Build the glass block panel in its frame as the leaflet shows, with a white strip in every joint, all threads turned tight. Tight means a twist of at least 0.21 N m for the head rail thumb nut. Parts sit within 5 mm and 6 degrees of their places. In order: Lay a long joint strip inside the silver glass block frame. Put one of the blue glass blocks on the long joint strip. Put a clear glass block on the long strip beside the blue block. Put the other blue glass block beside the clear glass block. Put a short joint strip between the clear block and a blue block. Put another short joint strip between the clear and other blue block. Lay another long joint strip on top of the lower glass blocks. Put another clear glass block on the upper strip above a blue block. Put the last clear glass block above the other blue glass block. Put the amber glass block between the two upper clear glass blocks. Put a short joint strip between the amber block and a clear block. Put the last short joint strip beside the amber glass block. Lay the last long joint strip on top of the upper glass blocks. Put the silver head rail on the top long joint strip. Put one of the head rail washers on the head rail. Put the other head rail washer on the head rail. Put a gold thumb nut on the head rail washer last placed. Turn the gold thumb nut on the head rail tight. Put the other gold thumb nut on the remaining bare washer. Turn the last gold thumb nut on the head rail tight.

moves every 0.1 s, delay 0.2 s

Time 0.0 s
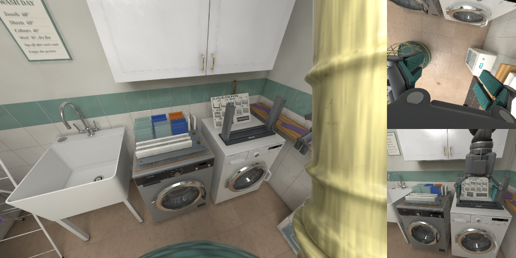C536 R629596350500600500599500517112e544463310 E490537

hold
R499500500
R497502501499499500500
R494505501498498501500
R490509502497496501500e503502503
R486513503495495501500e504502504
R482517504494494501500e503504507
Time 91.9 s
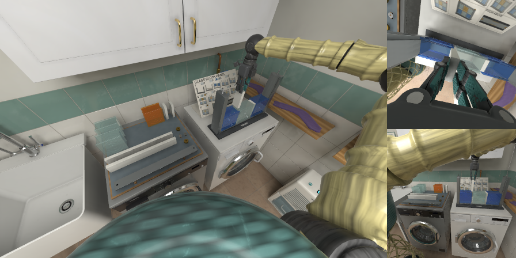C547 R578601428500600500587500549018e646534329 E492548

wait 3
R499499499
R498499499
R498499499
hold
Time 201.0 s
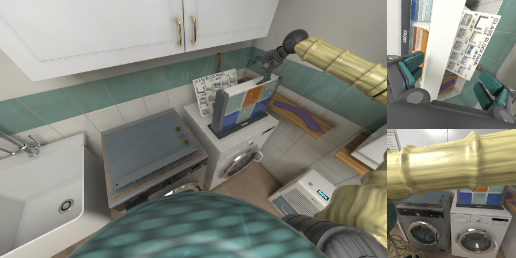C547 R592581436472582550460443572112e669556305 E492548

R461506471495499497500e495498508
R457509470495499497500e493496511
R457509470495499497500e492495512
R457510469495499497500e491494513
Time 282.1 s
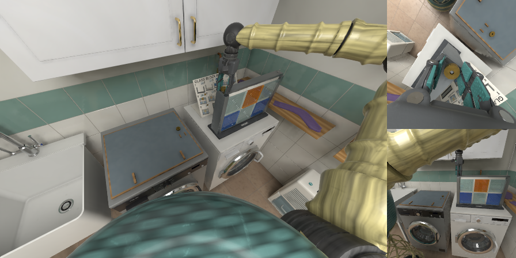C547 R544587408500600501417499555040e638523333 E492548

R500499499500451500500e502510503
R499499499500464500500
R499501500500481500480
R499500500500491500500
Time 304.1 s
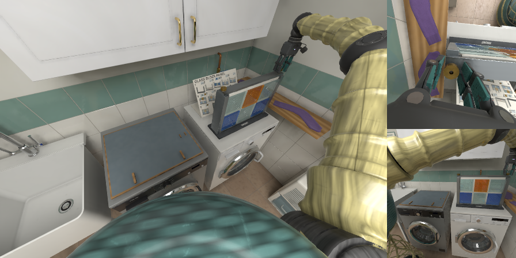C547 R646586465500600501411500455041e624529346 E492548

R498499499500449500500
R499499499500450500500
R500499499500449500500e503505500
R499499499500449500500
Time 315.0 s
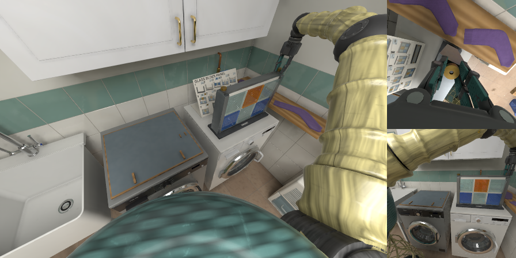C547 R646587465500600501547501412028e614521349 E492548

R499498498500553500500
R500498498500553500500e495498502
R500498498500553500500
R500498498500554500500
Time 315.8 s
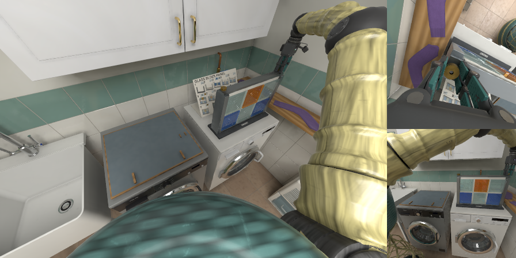C547 R646587465499600501410500456028e607518351 E492548

hold
hold
R499499499500500500500
hold
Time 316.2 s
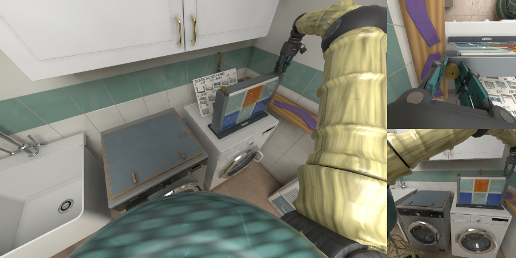C547 R646587465499600501402500480028e606518352 E492548

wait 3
R500498498500498500513
R500498498500492500500
R500498498500474500500
R499499499500456500500
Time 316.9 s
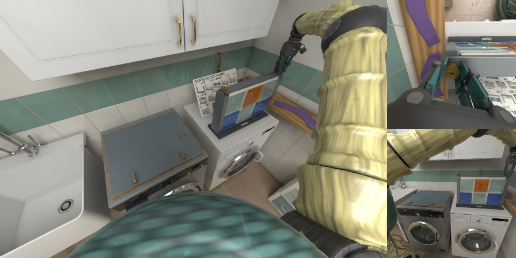C547 R646587465499600501403500477033e606518351 E492548

R499500500500448500500
R499500500500447500500
R499499500500447500500
R499498499500447500500
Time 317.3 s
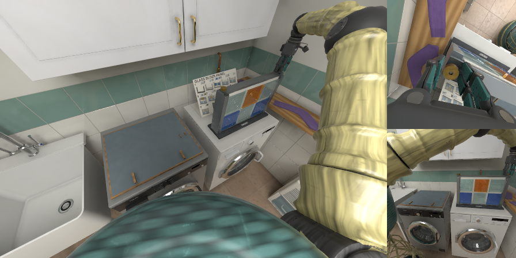C547 R646587465499600501429500430041e608519351 E492548

R499499499500447500500e511504496
R499499499500447500500
R499500500500446500500
R499499500500447500500
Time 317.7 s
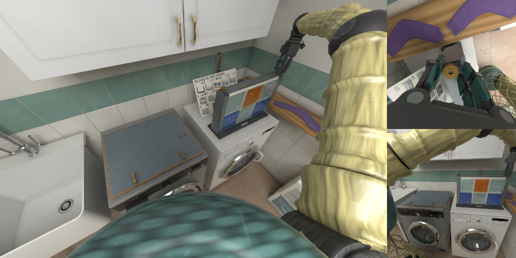C547 R646587465499600500512500401041e613521349 E492548

R498499500501446500500
R499498499501447500500
R500499498500447500500
R499499499500447500500e508507498
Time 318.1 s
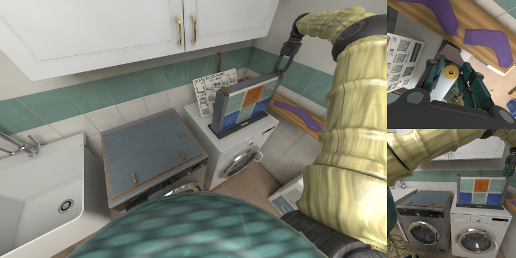C547 R646587465499600501580501440041e616522348 E492548

R498500500500447500500
R499499500500447500500
R499499499500446500500
R499499499500446500500
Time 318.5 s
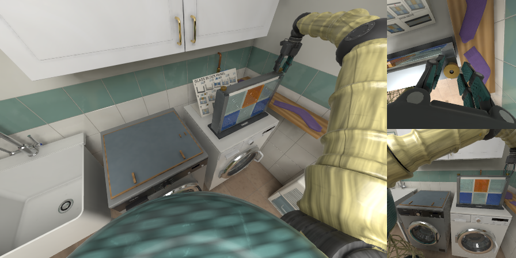C547 R646586465499600500599501516041e618524348 E492548

R499499500501446500500
R499500500501447500500
R499499499500447500500e507506498
R499499499500448500500
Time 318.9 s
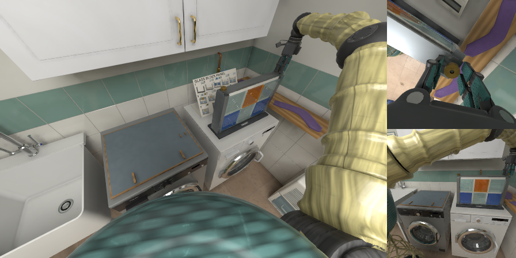C547 R646586465499600500556500583041e621525347 E492548

R500499500501448500500
R499499500500451500500
R498499499500465500500
R498500499500482500479
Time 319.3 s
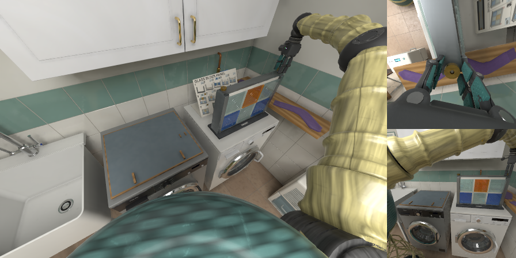C547 R646587465499600500481499598041e622528347 E492548

R499499499500492500500
R500499499500499500500
R500499499500518499500
R500499499500540499500
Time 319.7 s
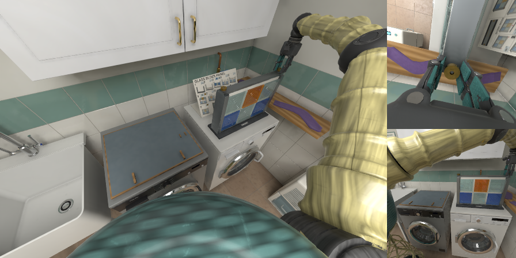C547 R646587465499600500456500590029e623528347 E492548

R500499499500551500500e498497499
R500499499500553500500
R500499498500553500500
R500499498500552500500
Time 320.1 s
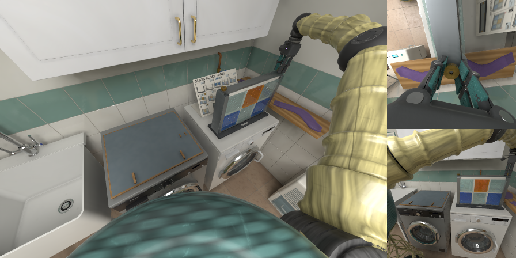C547 R646587465499600500512500599028e622526347 E492548

R500499498500553500500
R500499498499553500500e495498501
R500499498499553500500
R500499498499552500500
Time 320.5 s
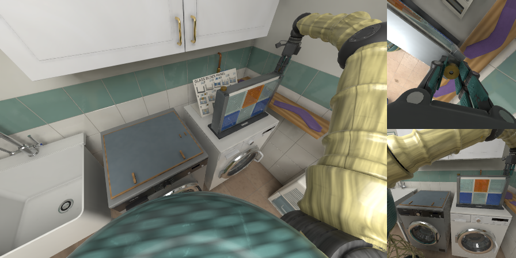C547 R646587465499600501579500561028e620524347 E492548

R500499498499552500500
R500499498500553500500
R500499498500553500500e496497501
R499499498500553500500
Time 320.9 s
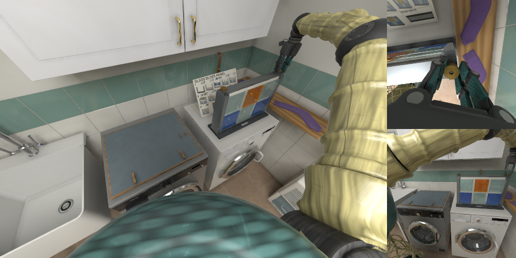C547 R646587465500600501599500487028e617522348 E492548

R499499498500552501500
R499499498500552501500
R499499498500553500500
R499499498500553500500
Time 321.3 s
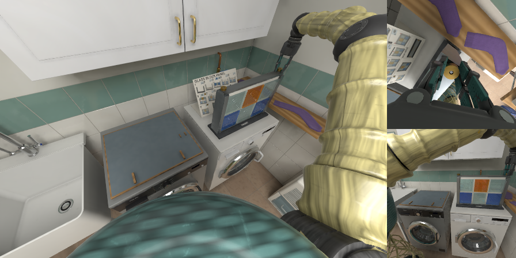C547 R646587465500600501561501421028e614521349 E492548

R499499498500553500500e496497502
R499499498500553500500
R500499498500553500500
R499499498500554500500
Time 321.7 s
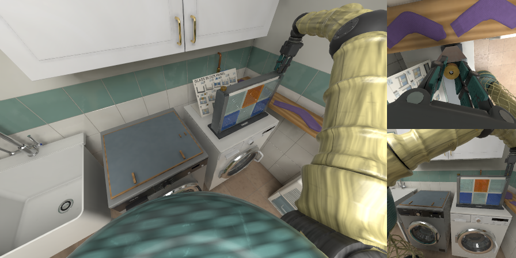C547 R646587465500600501487501401028e611519350 E492548

R499499499500555500500
R499499499500555500500
R499499499499552500500
R500499499499534500500
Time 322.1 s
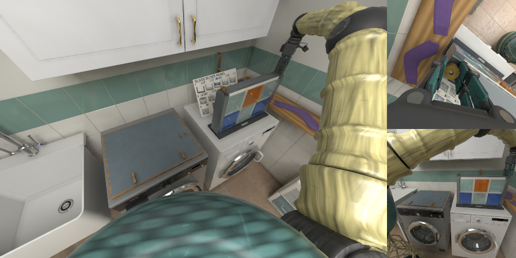C547 R646587465500600501419500442028e607518351 E492548

R500499499500514500500
hold
hold
R500499499500497500512
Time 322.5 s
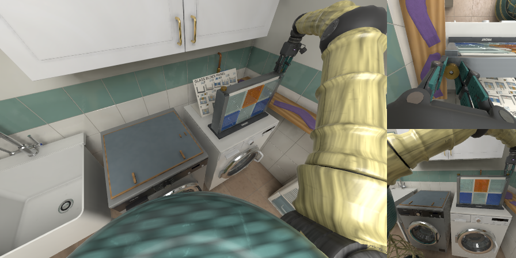C547 R646587465500600500402500480028e605518352 E492548

R500499499500492500500
R499499499500475500500e508501497
R498499499500458500500
R499499499500450500500
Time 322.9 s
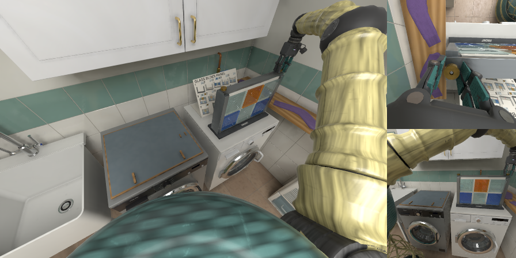C547 R646587465500600500405500470040e607518352 E492548

R499499500500449500500
R499499500500449500500
R499499499500448500500
R500499499500449500500
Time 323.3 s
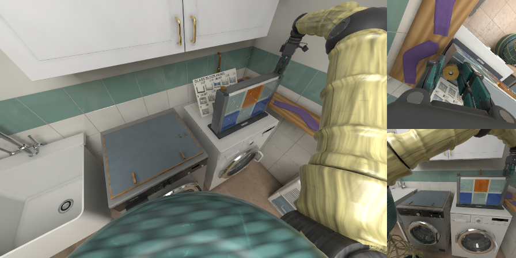C547 R646587465500600500450500413040e610519350 E492548

R499499499500449500500
R499500500500449500500e510505497
R499499500500448500500
R500499499500449500500
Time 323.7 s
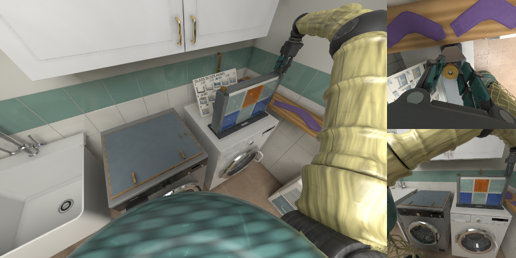C547 R646587465500600500526500403040e613521349 E492548

R499499499500448500500
R498499500500449500500
R499499500500449500500
R499499499500449500500
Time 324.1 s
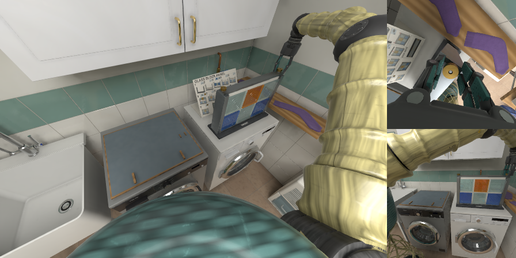C547 R646587465500600500587500450040e616522348 E492548

R499499499500448500500e509506497
R499499499500448500500
R500500500500449500500
R498500500500449500500
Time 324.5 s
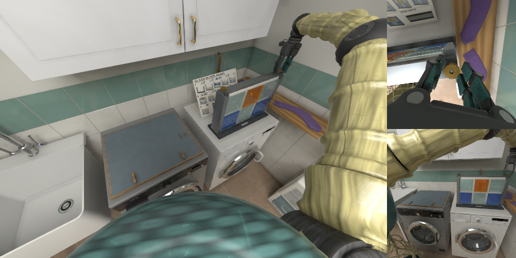C547 R646587465500600500597500525040e619524347 E492548

R498499500500448500500
R499498499501448500500
R499499499501449500500
R500499499500448500500
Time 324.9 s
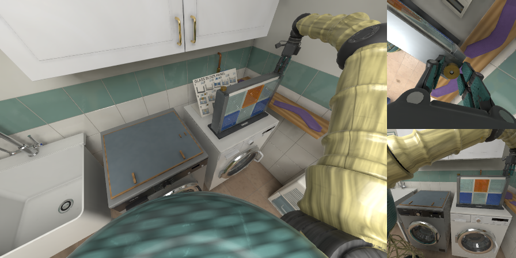C547 R646587465500600500559500581040e620526347 E492548

R499499500500449500500e505508500
R498499500500449500500
R499500499500449500500
R500499499500448500500
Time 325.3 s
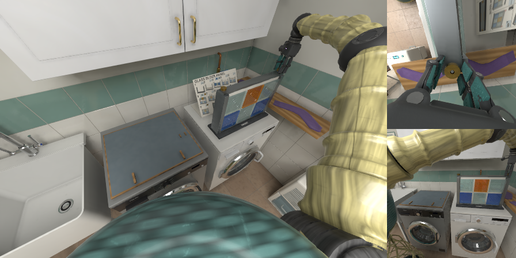C547 R646587465499600500476499597040e623528346 E492548

R499499499500451500500
R499499500500466500500
R499499500500483500479
R499499499500493500500
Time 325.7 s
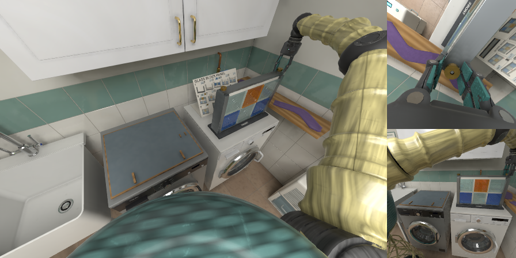C547 R646587465499600500417499556040e624529346 E492548

R499499499501500500500
R499499499500521500500
R499499499500542500500e499498500
R499499499500551500500
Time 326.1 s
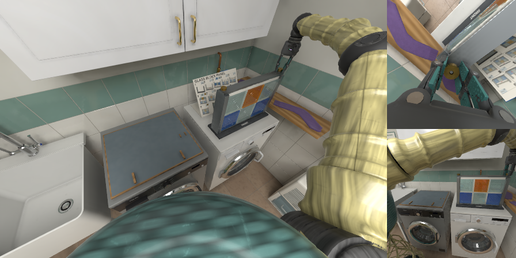C547 R646587465499600501415499552028e624529346 E492548

R500499498500552500500
R500499498500552500500
R500499499500553500500
R499499499500552500500e498498502
